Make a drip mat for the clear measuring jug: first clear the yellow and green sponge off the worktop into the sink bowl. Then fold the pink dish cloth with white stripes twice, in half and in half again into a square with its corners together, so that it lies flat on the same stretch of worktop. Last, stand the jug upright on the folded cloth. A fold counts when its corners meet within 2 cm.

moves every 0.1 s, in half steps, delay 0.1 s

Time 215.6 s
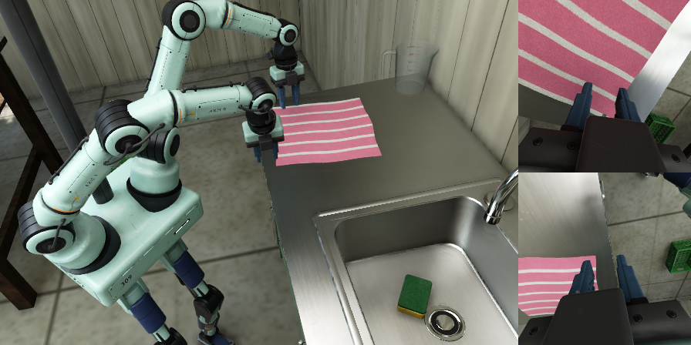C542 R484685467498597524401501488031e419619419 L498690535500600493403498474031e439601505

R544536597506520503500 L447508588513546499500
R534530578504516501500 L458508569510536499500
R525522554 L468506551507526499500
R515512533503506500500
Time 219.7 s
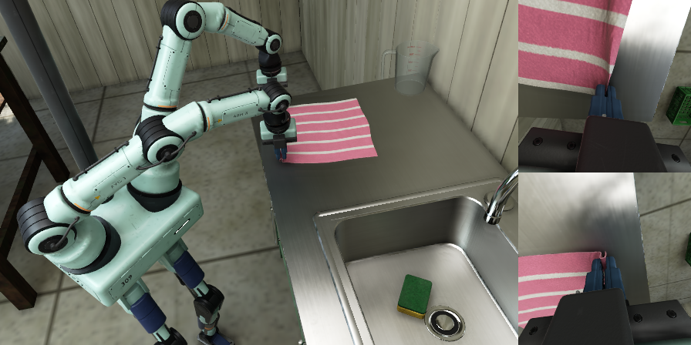C542 R491697482500598521400500499007e425635433 L488698547500600500400500499002e437600505

R477388497493502484500 L477388500
R477382494486502480500 L477382500
R477380494482502479500 L479380498
R479384493480502477500 L480384500
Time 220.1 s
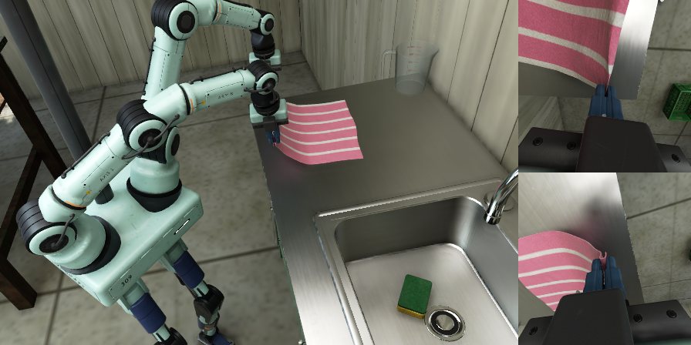C542 R487680482508598517400509499007e417623433 L484681547500600500400500499002e435595495

R483404494482502481500 L483404500e485486470
R487426496486502486500 L487428501
R494456497492502491500 L494456500
hold
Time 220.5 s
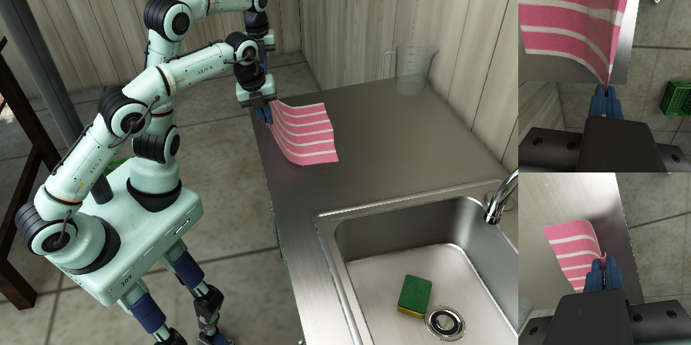C542 R484665481518598509402518499007e412618435 L482666547501600500400501499002e433594491

R500492497
hold
L499500501
hold
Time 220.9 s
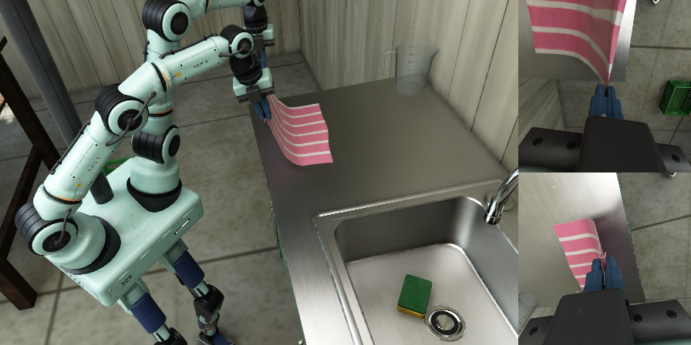C542 R484663481519598507402519499007e411617435 L482664547500600500400500499002e433593491

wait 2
R508512500500500497500 L508512500501500499500
R518528499501500496500 L520528500500500494500
R540552498503500492500 L541552499500500489500
R561568496504500487500 L561568499500500483500
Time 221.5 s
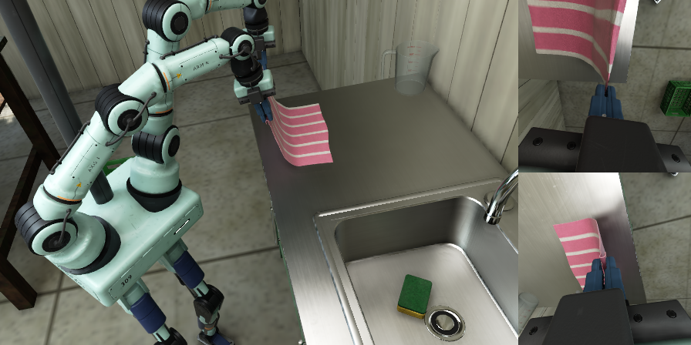C542 R487666481521597508402521499007e412618435 L484667547503600500400503499002e434594492

R583576497506500483500 L583574500502500479500
R599574496506500480500 L599574498502500476500
R602572496507500479500 L606572497502500476500
R600572494507500479500 L603572497500500477500
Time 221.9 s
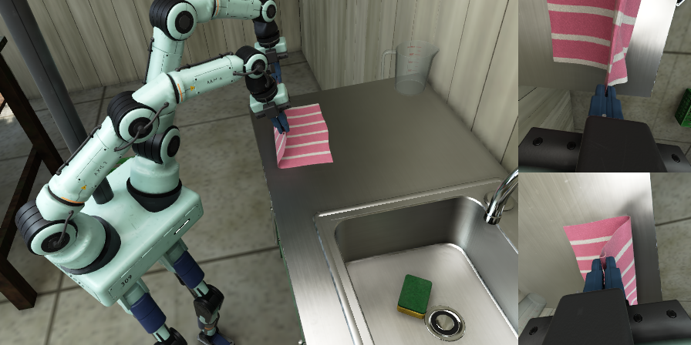C542 R500678480530595511405530500007e418625436 L497679547513599500401513499002e437597499

R592574494507500479500 L595572497502500479500
R584574494509500480500 L583572497502498482500
R569572497507500482500 L569570497502500484500
R557568498506500486500 L557568498500500489500
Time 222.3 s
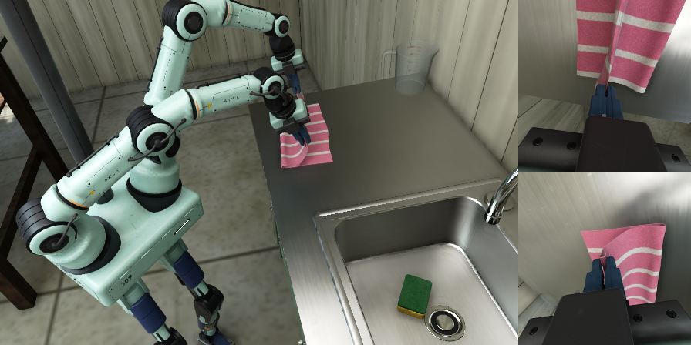C542 R513689479539591515408539501007e424635435 L511690546523597500403523499002e441602506

R544564499504500487500 L544562499
R537558498 L535558499500500494500
R528548498503500492500 L525548500
R520536497 L520536500
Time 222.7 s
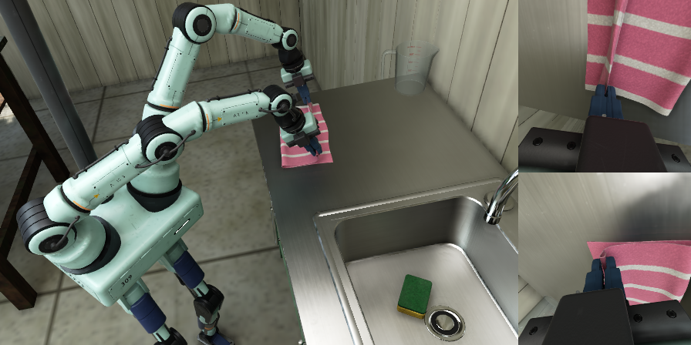C542 R519698479544588517410544502007e426641436 L517699546526596500404526499002e445607511

R513520499 L511522500
R507510499500502497504 L507510501501500499510
R507502499501502496500 L506504500501500499509
R510496499503500494513 L510500502501500499513
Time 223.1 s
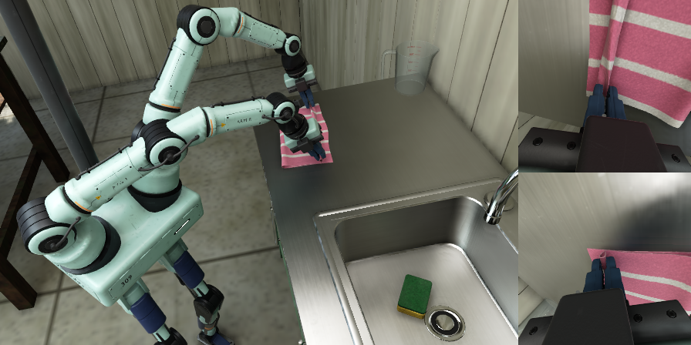C542 R520701479545587517411546503007e427643435 L519702546527596500404527499011e446609512

R518494502504500490500 L518498499500500497500
R528492500504500487500 L528496500500500494500e504512513
R541494502507500482500 L540496500499500490500
R548494501509500477500 L548494501500500486500
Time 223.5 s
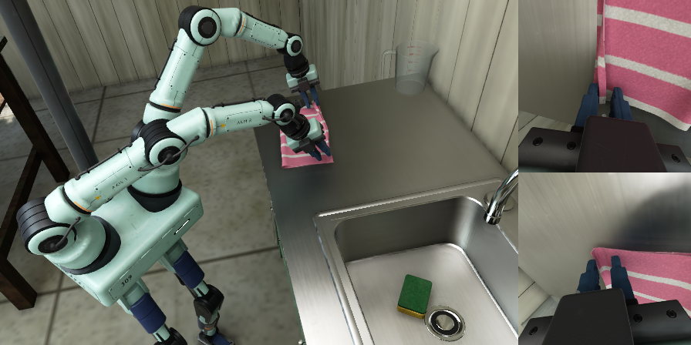C542 R524700479550584519414551504020e427643435 L522701546529596500404529499020e447610514

R549482502509500475500 L549484502500500483500
R545468501509500475500 L545470501500500483500
R535452502507500479500 L535452499500500483500
R524444502507500485500 L523444500
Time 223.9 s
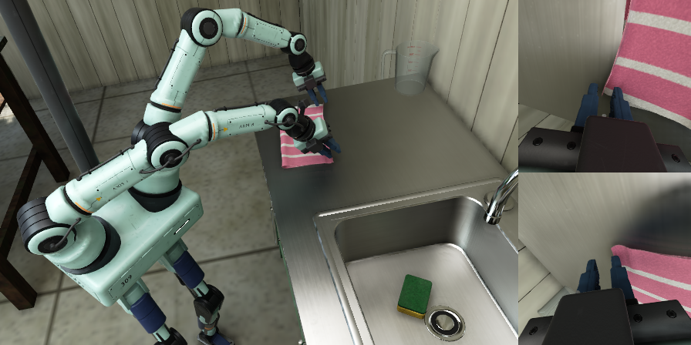C542 R532695479562575523422562507020e428644434 L530697546538592500408538499020e447611514

R513454502 L514456500500500492500
hold
L503490500
hold
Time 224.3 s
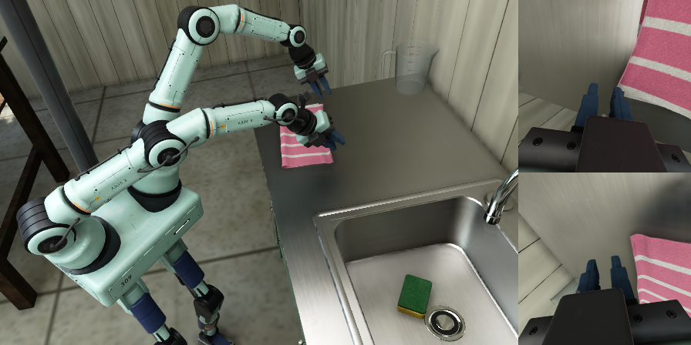C542 R533691479564573524423564508020e428642434 L531692546541591500409541499020e446609513

hold
hold
R489496489497498500500 L497500500500494500500
R475492474494494503504 L494500500499488501500
R451486450491488506500 L489500503496478504500
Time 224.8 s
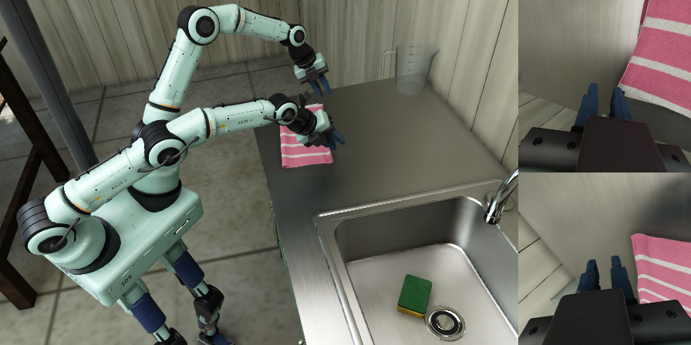C542 R532690479563573524423564507021e427639433 L531692546541591501409541498020e446609513

R429480427489482511503 L483498503493470507500
R409476407486478514500 L480500503491462508500
R398474398484474515503e452386396 L477500503490456510503
R392472393483474517500 L475500503490454510500
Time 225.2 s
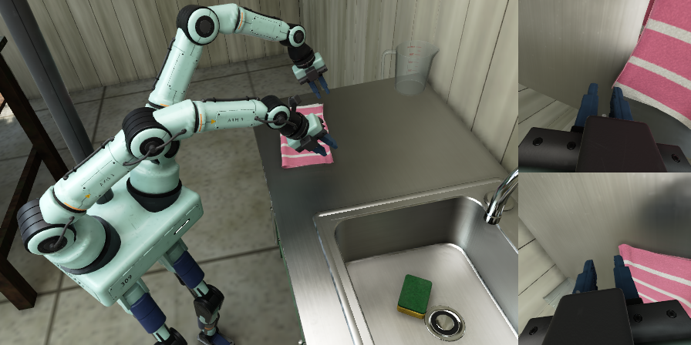C542 R520687466557579525420560494030e421622421 L528692546537593504409537479023e446608511

R391472391483472517504 L475500503490454510500
R391472391481472518500 L475500503490454510500
R391472391481472518503 L475500503490454510500
R391472391481474518500 L475500503490454510500
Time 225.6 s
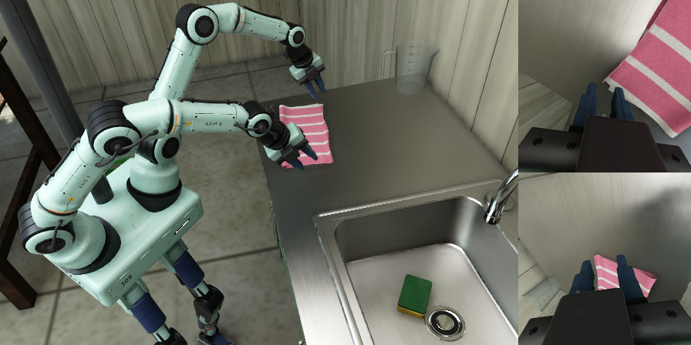C542 R505683452547584525417553480037e412609406 L525692547531595507415531458023e446606509

R391472388483474517503 L475500503490454510500
R391472388483474517500 L475498503490454510500
R392470387483474517503 L476498501491454511503
R392470387481472518500 L476498501491454511500
